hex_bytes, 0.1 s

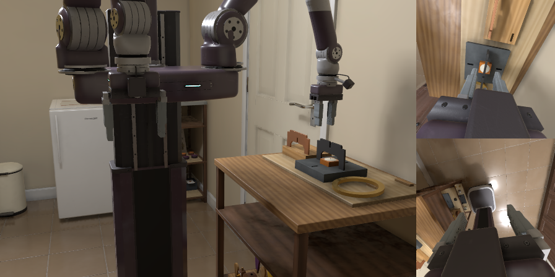R -148 175 809, 0 100 0, -95 0 -32, 94. L 385 250 1318, 0 100 0, 94 0 34, 38. Base. Camera 426, 0 23 97, 100 0 0

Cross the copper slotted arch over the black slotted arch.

8008008008008008000009257F5802800800800999800800800
